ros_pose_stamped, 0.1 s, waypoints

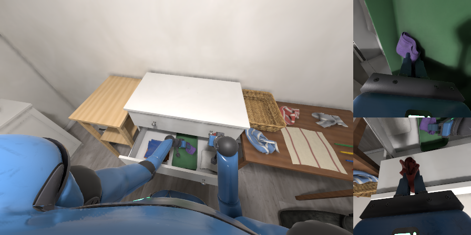R 455 -133 362, 57 0 -82, 0 100 0, 16. L 532 2 29, 22 -63 -74, 12 77 -62, 12. Base. Head 11 52. Camera 104 15 959, 61 12 -78, 20 -98 0
right_pose: {position: {x: 0.4549, y: -0.1326, z: 0.3622}, orientation: {x: 0.002, y: 0.954, z: -0.001, w: 0.298}}
right_gripper: {position: 0.0160}
left_pose: {position: {x: 0.5320, y: 0.0017, z: 0.0289}, orientation: {x: 0.021, y: 0.932, z: -0.337, w: 0.128}}
left_gripper: {position: 0.0116}
base: {forward: 0.0000, left: 0.0000, turn_left: 0.000}
head: {pan: 0.200, tilt: 0.900}

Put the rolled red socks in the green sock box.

right_pose: {position: {x: 0.4548, y: -0.1326, z: 0.3628}, orientation: {x: 0.004, y: 0.957, z: 0.001, w: 0.291}}
right_gripper: {position: 0.0090}
left_pose: {position: {x: 0.5323, y: -0.0005, z: 0.0316}, orientation: {x: 0.018, y: 0.934, z: -0.332, w: 0.132}}
left_gripper: {position: 0.0276}
base: {forward: 0.0000, left: 0.0001, turn_left: 0.000}
head: {pan: 0.208, tilt: 0.901}
